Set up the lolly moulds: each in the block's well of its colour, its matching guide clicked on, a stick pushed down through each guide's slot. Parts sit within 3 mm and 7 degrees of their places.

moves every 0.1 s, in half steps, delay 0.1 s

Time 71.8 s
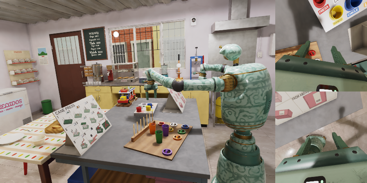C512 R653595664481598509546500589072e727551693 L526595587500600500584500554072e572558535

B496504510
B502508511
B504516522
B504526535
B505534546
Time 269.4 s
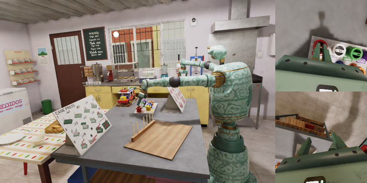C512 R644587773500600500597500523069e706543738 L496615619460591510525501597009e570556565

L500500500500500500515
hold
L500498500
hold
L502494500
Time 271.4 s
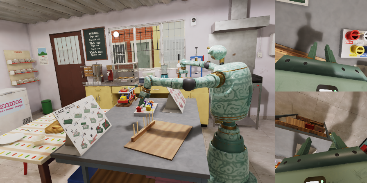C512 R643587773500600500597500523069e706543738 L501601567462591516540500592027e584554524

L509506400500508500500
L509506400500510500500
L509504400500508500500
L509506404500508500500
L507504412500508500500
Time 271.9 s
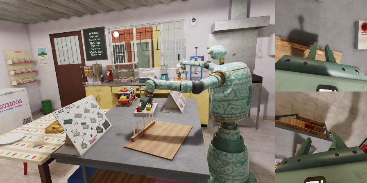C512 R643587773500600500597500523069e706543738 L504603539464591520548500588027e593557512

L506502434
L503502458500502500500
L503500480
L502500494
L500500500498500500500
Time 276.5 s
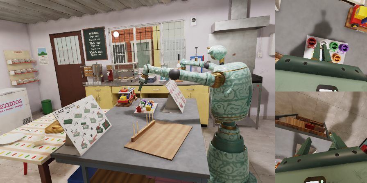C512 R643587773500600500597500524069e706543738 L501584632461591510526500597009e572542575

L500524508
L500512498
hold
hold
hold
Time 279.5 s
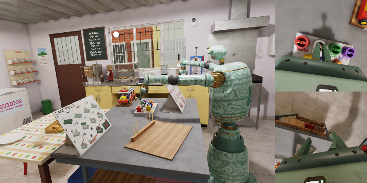C512 R644587773500600500597500523069e706543738 L501609637460591511523498597009e571554578

L500532498
L500520498
hold
hold
hold
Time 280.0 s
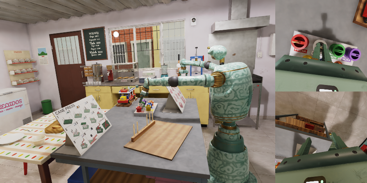C512 R644587773500600500597500523069e706543738 L501615638460591511522498598009e571557579

L500504498500500500500
L502500498500500500515
L500498498
hold
hold
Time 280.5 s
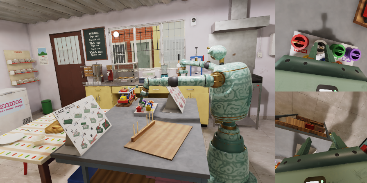C512 R643587773500600500597500523069e706543738 L501615637460591510522499598024e571557578

L502496500
L502482500
L502462496e500476496
L502436486500500498500e500464488
L503422470498502496503e501460476
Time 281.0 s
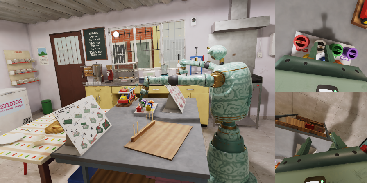C512 R643587773500600500597500524069e706543738 L501609637460591510522498598024e571555578

L506444438496506494500
L509474408494508492500
L509494392494508488500
L511502390492508488500
L511506390492510488500
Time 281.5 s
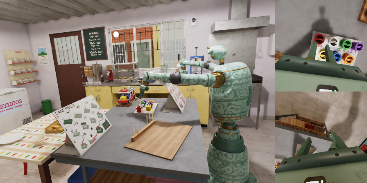C512 R643587772500600500597500524069e706543738 L503599616468594509527500596027e571549561

L511508390492510488500
L509508390494508488500
L509506390494508488500
L511506390492510486500
L511508390494510486500
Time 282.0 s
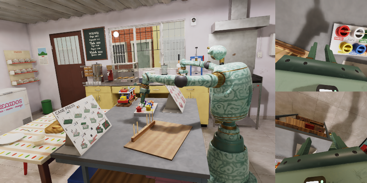C512 R643587773500600500597500523069e706543738 L507601586479598506536502593027e575551541

L511508390494510488500
L511506392494510488500
L511504392494508488500
L511506392494508488500
L509506394494510488500
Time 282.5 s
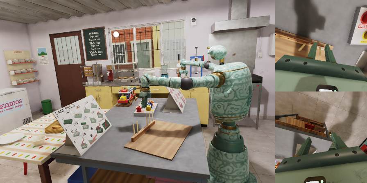C512 R643587773500600500597500523069e706543738 L510603556492600503545501589027e581553528

L509504402496508490500
L508502426496506492500
L505502452496504494500e500492498
L503500478
hold
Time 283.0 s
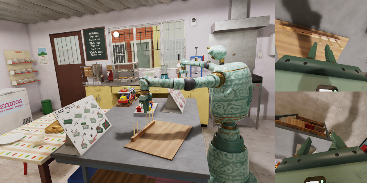C512 R643587773500600500597500523069e706543738 L512604535500600500551500586027e583554524

L502500500500500500500
L500500500
hold
hold
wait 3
L502500502
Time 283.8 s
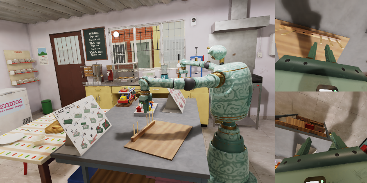C512 R643587773500600500597500524069e706543738 L512604535500600500551500586027e583553524

hold
hold
hold
L500508498
L500520498
L500536498
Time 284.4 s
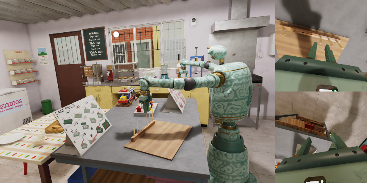C512 R643587773500600500597500524069e706543738 L512605536500600500551500586027e583554524

L500544498
L500538498
L502526500
L502512500
hold
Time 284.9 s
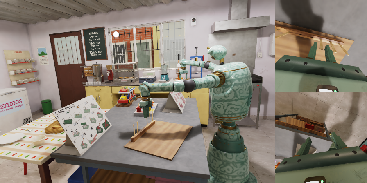C512 R643587773500600500597500523069e706543738 L512615535500600500551500586027e583556524

hold
L500498500500500500473
hold
hold
hold
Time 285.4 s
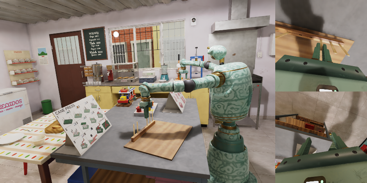C512 R643587773500600500597500523069e706543738 L512615535500600500551500586009e583556524

L502496498
L502484498
L502466500
L502436500
L502410502
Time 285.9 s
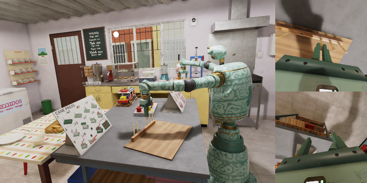C512 R643587773500600500597500523069e706543738 L512610535500600500551500586009e583556524

L504400510
L505402524500498500500
L507412546498496500500
L510428568498494500500
L514454586500494498500
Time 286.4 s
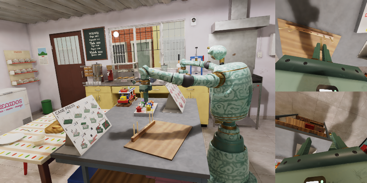C512 R643587773500600500597500523069e706543738 L513584543499600500549500587009e582548527

L515476598500492498500
L515494602500492500500e487482532
L515506602502492500500e489482532
L515510602502492500500e483492540
L515512602502492500500e483492546
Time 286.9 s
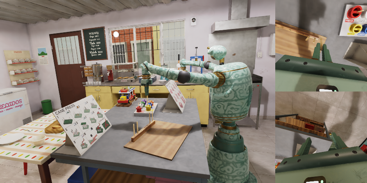C512 R643587773500600500597500523069e706543738 L516581570500600499542501591009e578543536

L515512604502492500500e485492550
L515510602502492500500
L515510602500492500500
L515512602500492500500
L513512602502492500500
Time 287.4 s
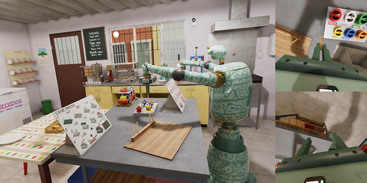C512 R643587773500600500597500523069e706543738 L520584599500600499535501594009e574541551

L515512602502492500500
L515510602502492500500
L515510600500494500500
L515510598500494500500
L513510592500492502500
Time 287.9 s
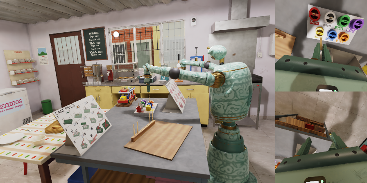C512 R643587773500600500597500523069e706543738 L523588628501600499528501596009e573541574

L510506570502494502500
L507504544
L503500518
L502498504500498500500
hold
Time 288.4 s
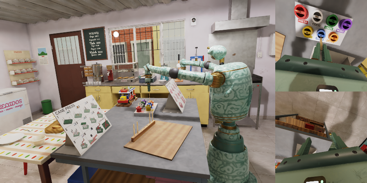C512 R643587773500600500597500524069e706543738 L525589642500600500524500597009e576542591

L500500498500500500500
hold
L500500498500502500500
L500506498500508500500
L498514500500512500500
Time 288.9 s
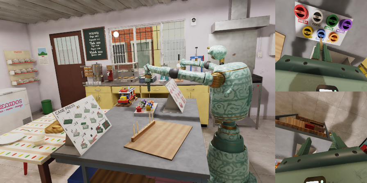C512 R643587773500600500597500523069e706543738 L524589642500600500525500597009e576542592

L496518500
L498518500
L502516498
L502516498
L500518498
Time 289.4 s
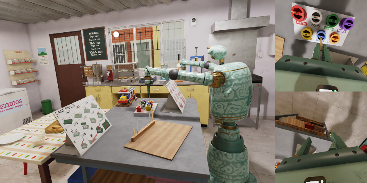C512 R643587773500600500597500524069e706543738 L524595642500600500529500596009e575545591

L500516500
L502510500
hold
hold
hold
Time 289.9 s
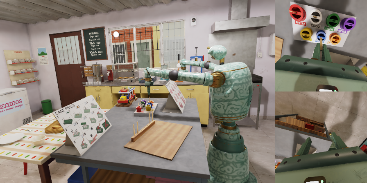C512 R644587773500600500597500523069e706543738 L524597642500600500529500596009e575546590

L500520498
L500538498
L500556500e496522498
L498566500e498524498
L500564498
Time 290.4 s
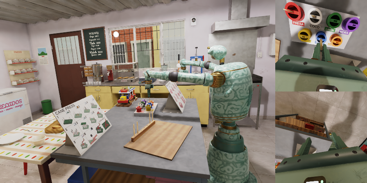C512 R644587773500600500597500523069e706543738 L524605642500600500529500596009e574549590

L500558498
L500548498
L500536498
L500522498
hold
